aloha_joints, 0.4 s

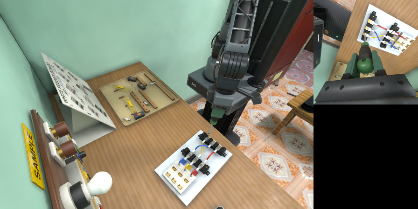R joints -36 9 115 1 55 -93, 370 232 1017, 0 2 -100, 78 63 1, 31. Torso joints 498. Base. Camera 796 447 1484, -41 -56 -72, -81 58 0
[-0.633, 0.164, 2.007, 0.022, 0.962, -1.631, 0.33, 0.498, 0.000, 0.000, 0.000]

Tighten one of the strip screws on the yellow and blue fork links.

[-0.634, 0.180, 2.014, 0.022, 0.940, -1.537, 0.23, 0.498, 0.000, 0.000, 0.000]
